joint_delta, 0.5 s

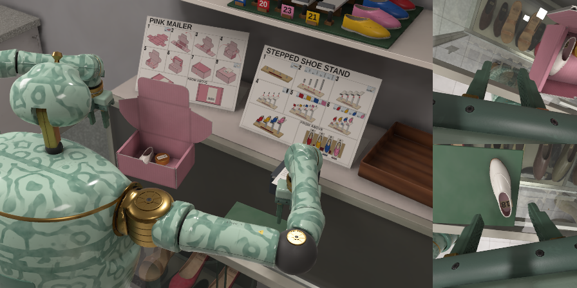R joints 100 88 -90 108 128 -113 45, 389 -481 102, 0 0 -100, 21 -98 0, 68. L joints 121 44 -111 104 129 -95 89, 499 215 142, 9 0 -100, 6 -100 0, 40. Torso joints 316. Base. Camera -617 -700 1105, 73 33 -60, 42 -91 2

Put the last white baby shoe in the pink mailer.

R407449465452376672444498 L499500500499500500499500
